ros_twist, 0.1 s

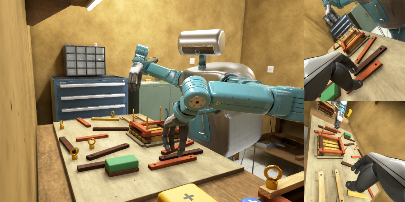R 447 -159 198, 0 0 -100, 69 73 0, 35, tips 15 22 124, 21 72 125, 4 72 125. L 479 368 66, 0 0 -100, -11 99 0, 33, tips 15 -23 124, 21 -71 125, 4 -72 125. Base. Camera 788 960 338, -35 -92 -18, -93 36 1

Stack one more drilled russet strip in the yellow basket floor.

right_twist: {linear: {x: 0.000, y: 0.000, z: 0.000}, angular: {x: 0.00, y: 0.00, z: 0.00}}
right_gripper: {position: 0.035}
right_thumb: {thumb_x: 0.000, thumb_y: 0.000, thumb_z: 0.000}
right_index: {index_x: 0.000, index_y: 0.000, index_z: 0.000}
right_middle: {middle_x: 0.000, middle_y: 0.000, middle_z: 0.000}
left_twist: {linear: {x: -0.001, y: 0.001, z: -0.005}, angular: {x: 0.00, y: 0.00, z: 0.00}}
left_gripper: {position: 0.033}
left_thumb: {thumb_x: 0.000, thumb_y: 0.000, thumb_z: 0.000}
left_index: {index_x: 0.000, index_y: 0.000, index_z: 0.000}
left_middle: {middle_x: 0.000, middle_y: 0.000, middle_z: 0.000}
cmd_vel: {linear: {x: 0.000, y: 0.000}, angular: {z: 0.00}}
